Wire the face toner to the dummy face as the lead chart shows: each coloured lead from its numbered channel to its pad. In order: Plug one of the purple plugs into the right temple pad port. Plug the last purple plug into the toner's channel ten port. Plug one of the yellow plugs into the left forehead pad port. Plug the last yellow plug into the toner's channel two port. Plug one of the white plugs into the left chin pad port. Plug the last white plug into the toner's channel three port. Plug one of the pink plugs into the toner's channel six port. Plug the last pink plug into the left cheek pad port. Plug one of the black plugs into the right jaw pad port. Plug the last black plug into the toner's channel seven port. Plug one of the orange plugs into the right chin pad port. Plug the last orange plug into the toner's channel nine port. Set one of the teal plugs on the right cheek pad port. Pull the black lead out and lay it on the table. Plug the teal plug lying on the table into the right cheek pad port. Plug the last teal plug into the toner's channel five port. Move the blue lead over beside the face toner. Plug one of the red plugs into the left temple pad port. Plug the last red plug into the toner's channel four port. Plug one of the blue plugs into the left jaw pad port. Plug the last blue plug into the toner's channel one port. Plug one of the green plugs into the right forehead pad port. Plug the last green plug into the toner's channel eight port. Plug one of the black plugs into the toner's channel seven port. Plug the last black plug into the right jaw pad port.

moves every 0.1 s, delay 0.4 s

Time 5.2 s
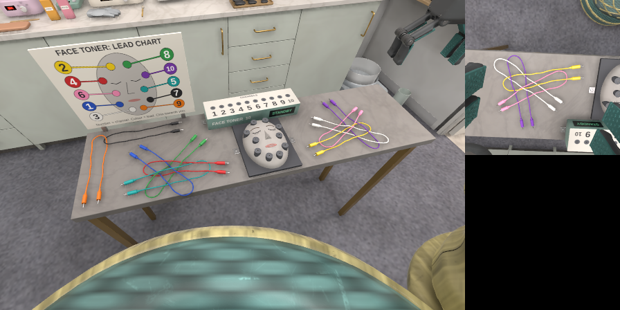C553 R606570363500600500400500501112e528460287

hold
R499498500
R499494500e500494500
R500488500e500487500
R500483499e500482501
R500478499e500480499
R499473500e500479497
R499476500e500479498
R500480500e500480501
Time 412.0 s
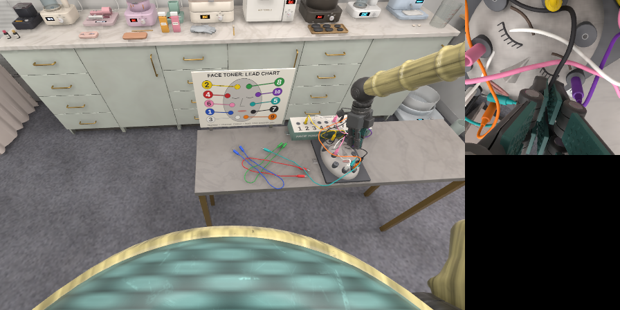C553 R627679393518594472584500554003e633538327

R494498494
R494499494
R496500496
R498501498
hold
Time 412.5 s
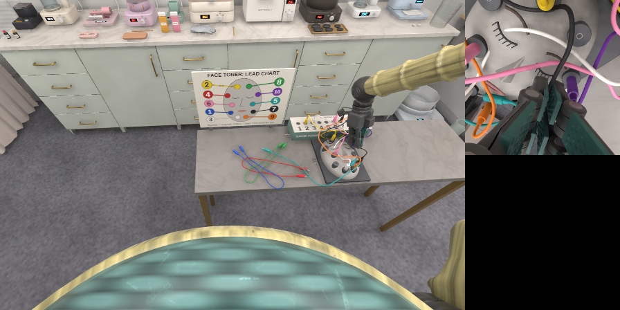C553 R627679392518594472584500554003e633538327

R499501499
R499504500
R499506500
R499504500
hold
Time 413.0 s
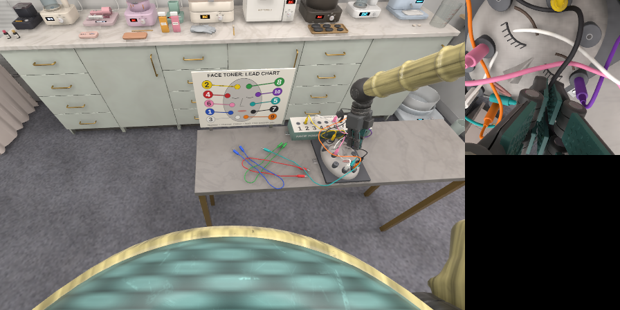C553 R626679391518594472584500554003e633537326

hold
R500501499
R500504499
hold
hold
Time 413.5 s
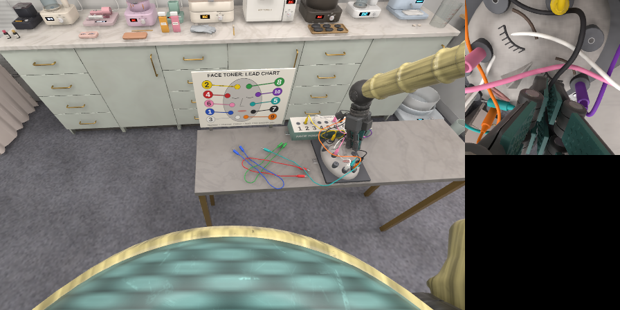C553 R626681391518594472584500554003e632539327

hold
R499500500
Re503504499
hold
hold
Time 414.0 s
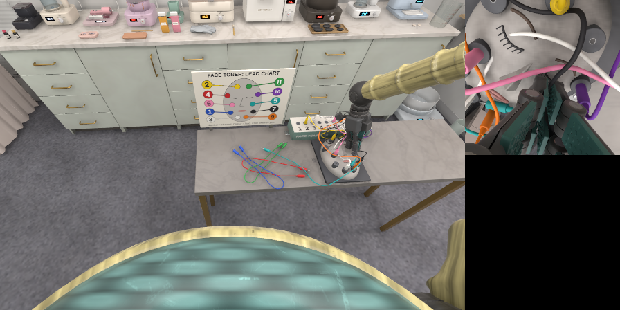C553 R626682391518594472584500554003e632539328

hold
R499500500
hold
hold
R500500499
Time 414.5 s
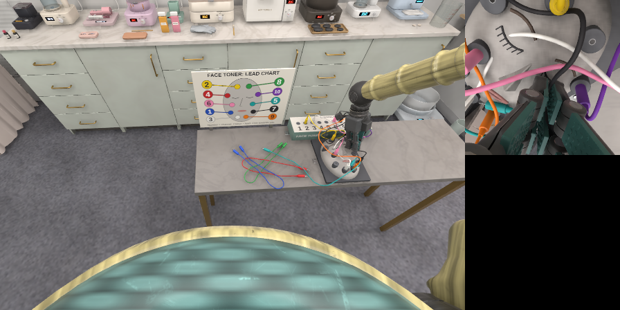C553 R626682391518594472584500554003e633540327

R500500499
hold
hold
hold
R499500500500500500515
hold
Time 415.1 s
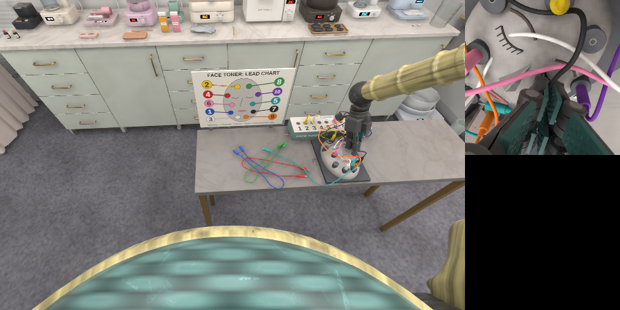C553 R626683391518594472584500554003e633540327

hold
hold
R500499500
R500497500
R500496500500500500482
R499497499
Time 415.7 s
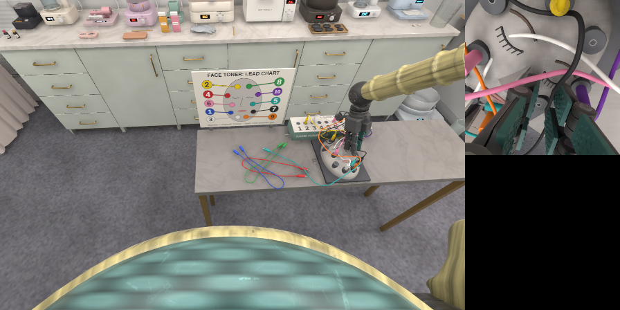C553 R626683391518594472584500554018e633540328

R499498499
hold
hold
hold
R499502500
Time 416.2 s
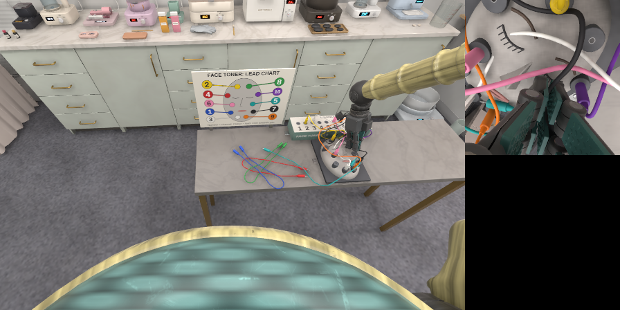C553 R626682391518594472584500554003e633539327

R499505500
R499507501
R499507501
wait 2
R500499499
R500496499
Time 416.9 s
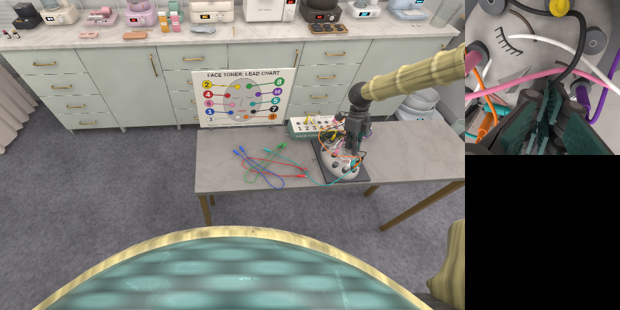C553 R626684391518594472584500554003e633541328

R500495499
hold
hold
R500500499
hold
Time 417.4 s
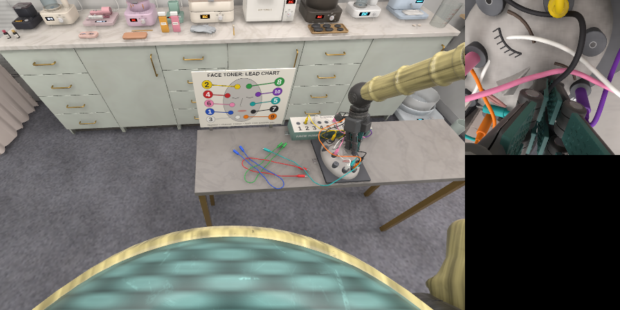C553 R626683391518594472584500554003e632540328

hold
R499499500500500500515
R499499500
hold
R499499500
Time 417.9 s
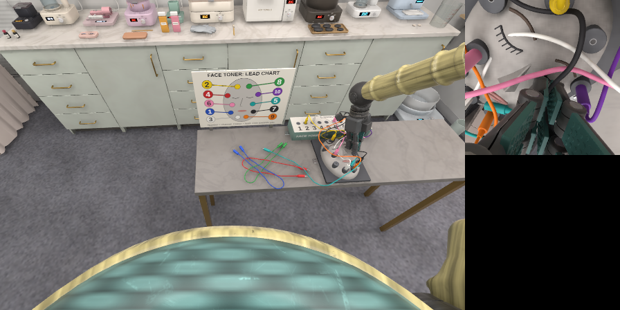C553 R627683391518594472584500554003e633540328

hold
R499496500
R499493500500500500482
hold
hold
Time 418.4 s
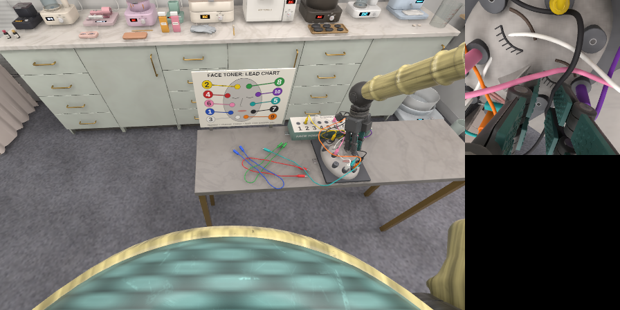C553 R626683391517594472584500554018e632540328

hold
R500499500
hold
hold
hold
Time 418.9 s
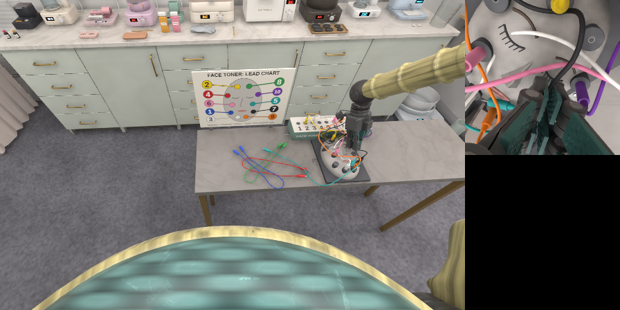C553 R626681391517594472584500554003e633539327

R499500501
R498500501
R498504501e501505501
R498507501e501507502
R499506500
R499502499
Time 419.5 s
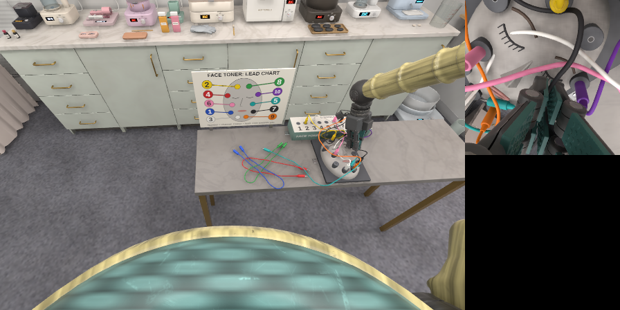C553 R626681391517594472584500554003e632539328

R500500500
R501499501
R500499501
R498500500
R498500499
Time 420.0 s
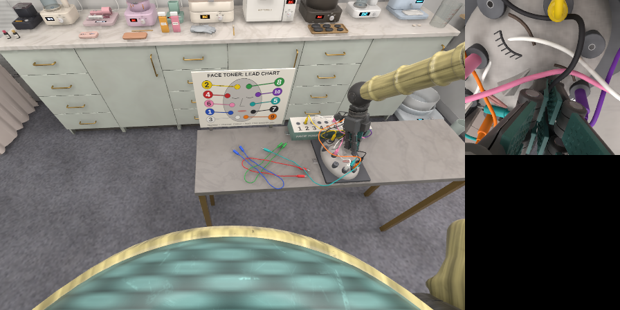C553 R626684392517594472584500554003e632541328

R500499497
hold
R500500500
R499501501
R499502500
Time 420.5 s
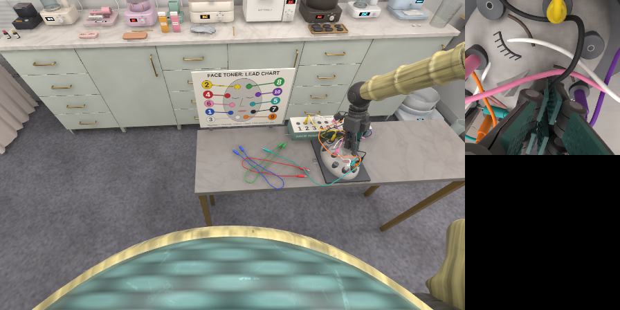C553 R626684392517594472584500554003e632541328

R500498499
R500493499
R500494499
hold
hold
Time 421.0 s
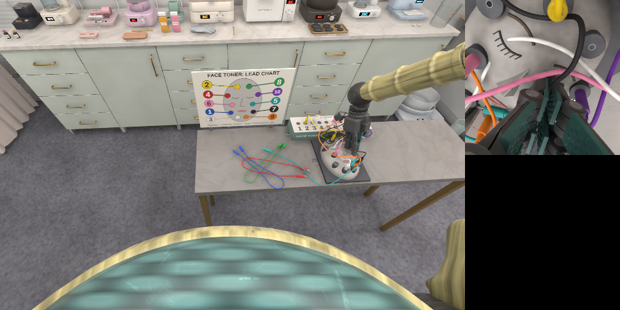C553 R626684392517594472584500554003e632541328

hold
hold
R499499499500500500515
hold
hold
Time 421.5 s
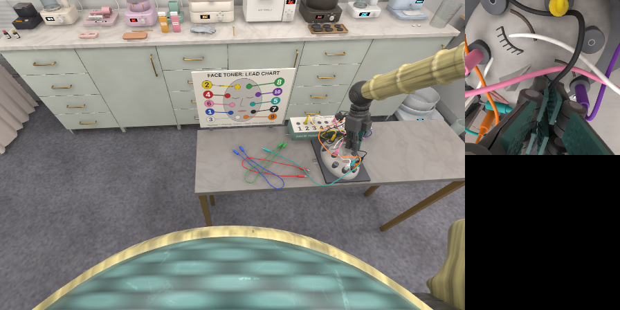C553 R626682391517594472584500554003e632540328

hold
R500499500
R500496500
R499493500500500500482
hold
hold
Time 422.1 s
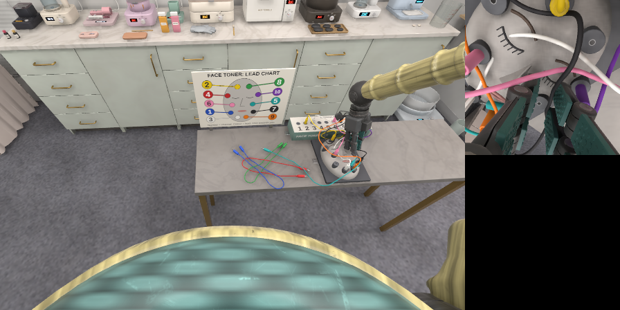C553 R626682391517594472584500554018e633540328

hold
R500499500
hold
hold
hold
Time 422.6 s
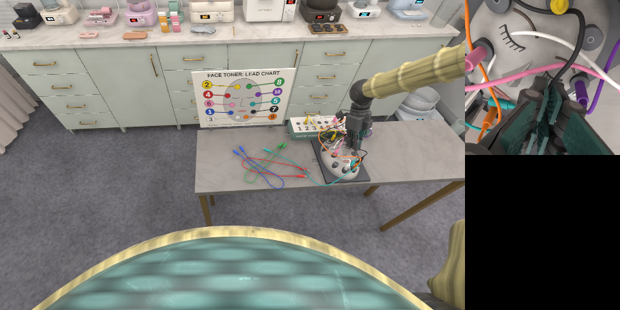C553 R626681391517594472584500554003e633539327

R498499501
R498500502
R498504502e500505502
R498508501e500508503
R498507501e499506503
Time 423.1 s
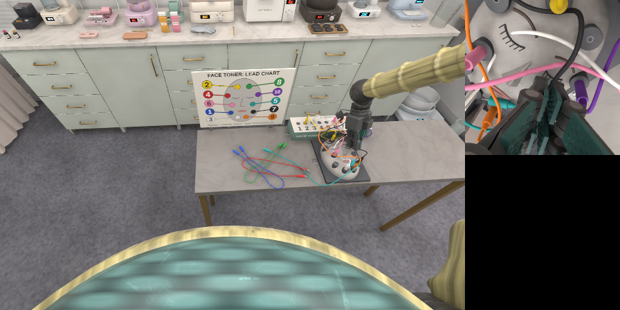C553 R626681391517594472584501554003e633538327

R497503501
R499499501
R501499501
R502499499
R502500497
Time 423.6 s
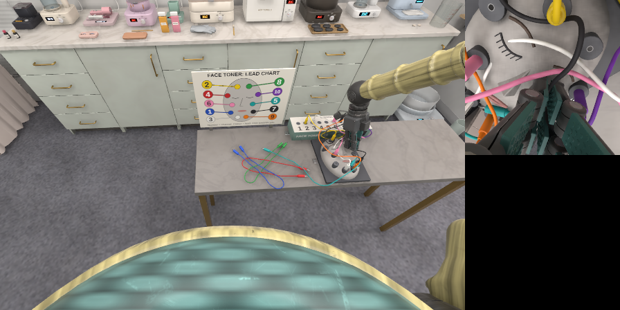C553 R625683393517594472584501554003e632541329

R500499497
R498499497
R497499499
R499500501
R500503501
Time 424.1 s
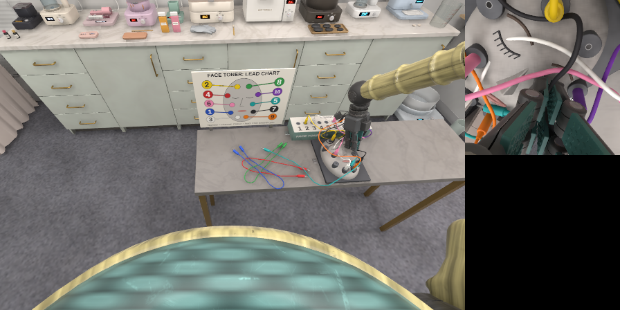C553 R626683392517594472584501554003e632541328

R500504500
R500499499
R500493499
R500494499
hold
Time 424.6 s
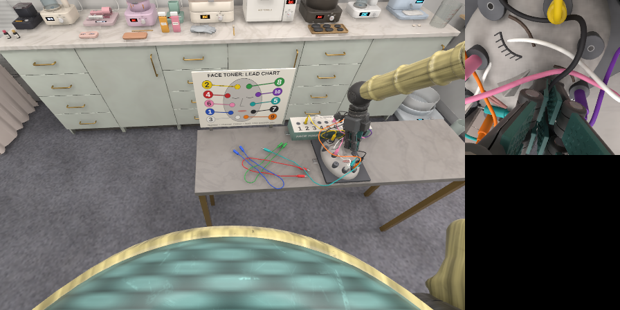C553 R626684392517594472584501554003e632541329

hold
hold
hold
R499499499500500500515
hold
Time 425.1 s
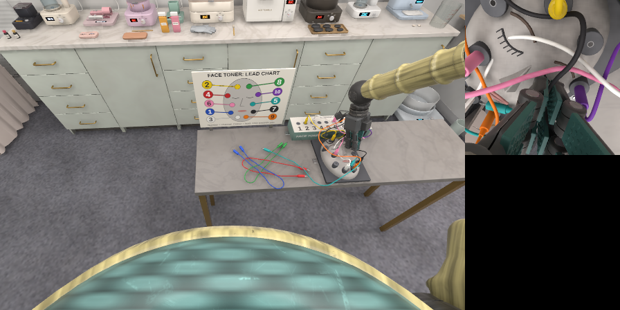C553 R626682392517594472584500554003e632540328

hold
hold
R499499500
R499496500
R499493500500500500482e503497496
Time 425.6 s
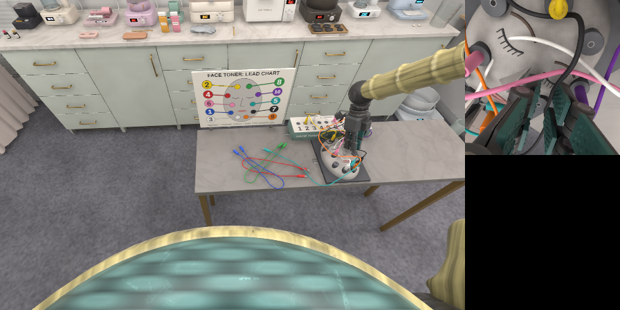C553 R626682392517594472584501554018e632540328

hold
R500498500
hold
hold
hold
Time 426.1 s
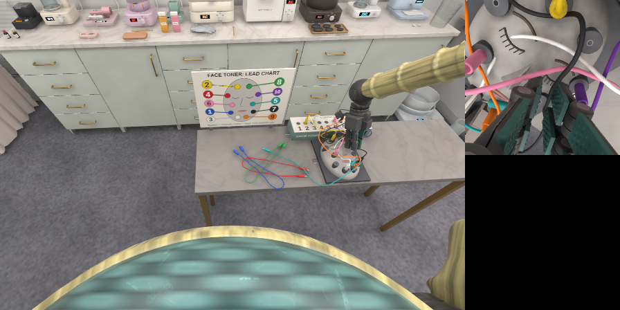C553 R626680392517594472584501554003e633539327

hold
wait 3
R499496500
R499490499
R500485499
R500481500e503489493
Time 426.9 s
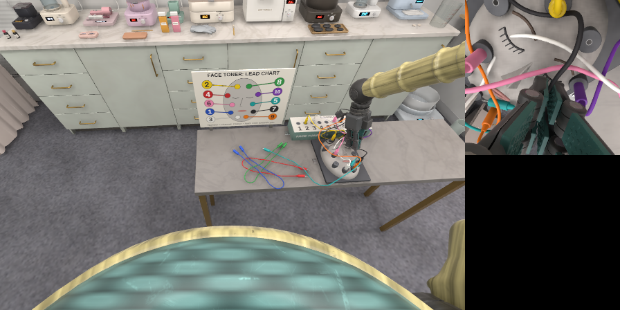C553 R626680392517594472584501554003e633539327

R499475500e504487491
R499469500e503482489
R499471499e502484490
R499477500e501487492
R499488500e500494497
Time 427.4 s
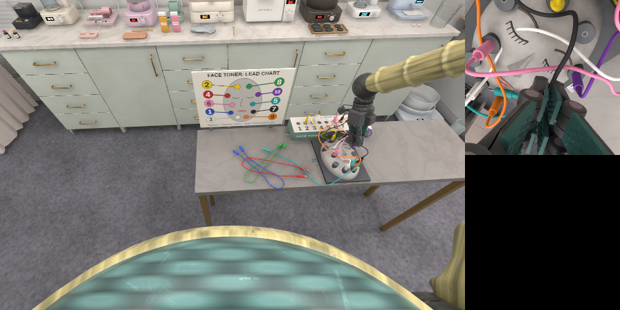C553 R626672392517595472584501554003e634534324

Re500498499
hold
hold
R499498500
hold
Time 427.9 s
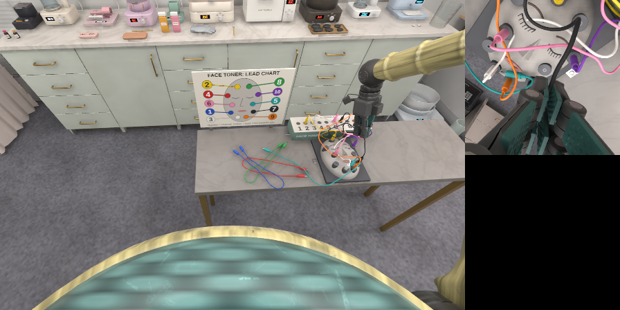C553 R626662392517594472584501554003e635528320

R499498500
R499498500
hold
hold
R503501499
R507506498
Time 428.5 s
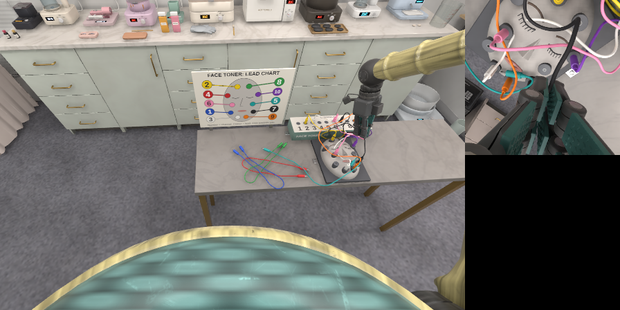C553 R626662392517594472584501554003e635528320

R506517498e502511504
R503527499e500516508
R501530500e498518510
R500526500e499516508
R500518499e499511506
R500511499e499506504
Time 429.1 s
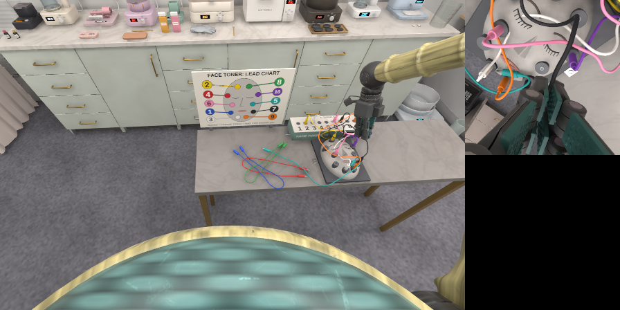C553 R628665392517594472584501554003e635530321

R498505499e499503502
R495502499e499501501
R493500500e498500502
R492500500e497499502
R489500499e495498503
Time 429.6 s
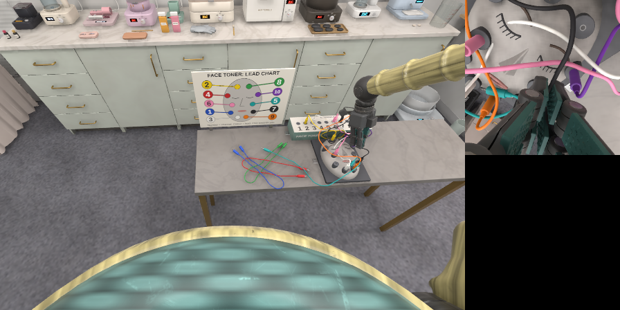C553 R629678391517594472584501554003e634538326

R486499499e495497503
R484499499e494497504
R485500498e494498504
R489500499e493497504
R495499500e491494504
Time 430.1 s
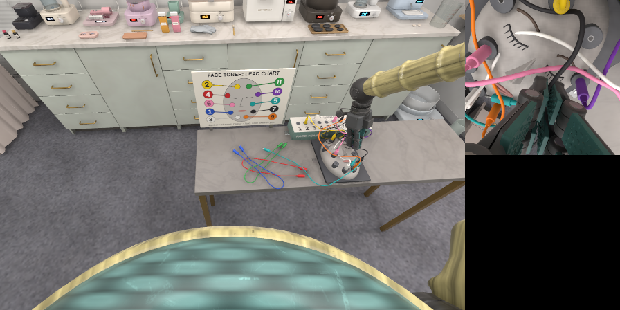C553 R625679391517594472584501554003e633537327

R504499500e489492505
R511498500e490491504
R514498501e490491504
R514499501e489493505
R510500501e490494504
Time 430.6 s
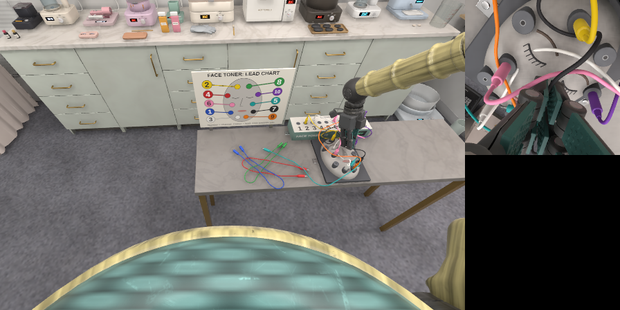C553 R619679391517594472584501554003e629535329

R505500500e490495504
Re490496505
R500501499
R500504499e491499506
R500507499e489500507
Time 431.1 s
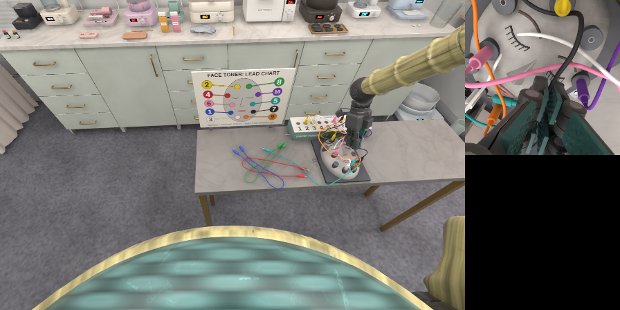C553 R626679391517594472584501554003e622531332

R499504501
R499501500
R499499500
hold
R499499500
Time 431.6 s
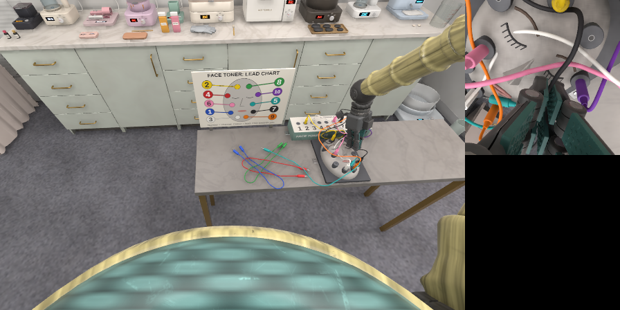C553 R626681391517594472584501554003e618531335

hold
hold
R500500499
hold
hold
